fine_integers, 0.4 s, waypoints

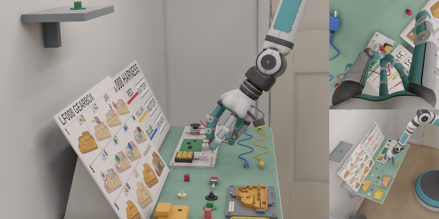R 703 59 80, 60 -12 -79, 64 -52 57, 4, tips 0 -8 144, 97 -31 142, 8 8 145, -8 7 145, -97 -32 142. Camera 1033 1455 521, -14 -96 -24, -99 15 -4
70307,5945,8006,23290,12380,6973,368,0,-755,14356,9660,-3147,14154,809,765,14517,-808,722,14537,-9658,-3151,14155

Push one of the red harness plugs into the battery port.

71118,3699,8005,19479,14139,6313,0,0,-766,14331,9653,-3141,14162,467,655,14368,-460,624,14390,-9652,-3146,14161
